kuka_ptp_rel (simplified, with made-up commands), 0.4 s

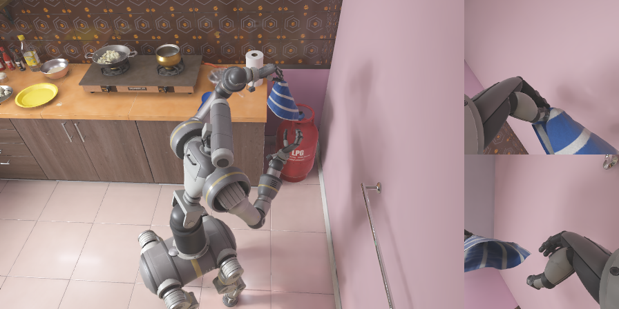R joints 47 1 -35 96 43 45 44, 655 16 247, 38 58 72, 43 -80 42, 49, tips 13 9 104, 18 70 105, 3 70 105, -10 70 102, -22 69 93. L joints 126 33 -40 119 -135 93 -131, 617 81 530, 72 -19 -67, -65 17 -74, 0, tips 12 -32 105, 18 -40 105, 3 -39 106, -10 -39 102, -23 -40 92. Torso joints 152. Camera -199 -991 1421, 32 62 -71, 87 -49 -4

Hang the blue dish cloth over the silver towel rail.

R: PTP_REL {A1 1.55, A2 -0.31, A3 1.08, A4 -0.29, A5 0.77, A6 -1.55, A7 -0.06}
